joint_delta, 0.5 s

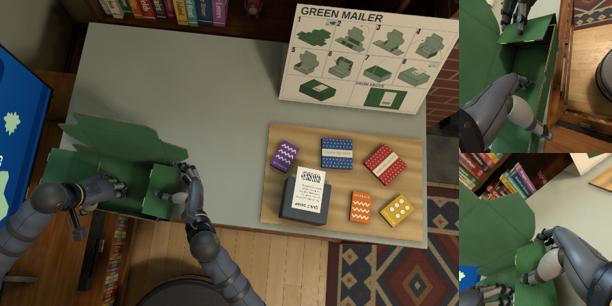R joints 19 9 -39 101 3 -48 104, 574 61 237, 33 87 -38, 88 -43 -22, 82, tips 18 -1 125, 21 91 125, 6 99 125, -13 99 121, -27 87 110. L joints 36 45 -38 102 62 -84 -14, 493 240 194, -19 22 -96, -61 74 29, 96, tips 16 15 122, 21 -104 125, 8 -112 123, -12 -107 122, -28 -103 103. Torso joints 652. Base. Camera 431 -125 1214, 24 3 -97, 12 -99 0

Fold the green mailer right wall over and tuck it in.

R483476475515351433634485t497502500i500500500m498495500r500499500l499503499 L508487482473489482500500t500500500i500500500m496491499r500500500l500499499 T499 B500500500
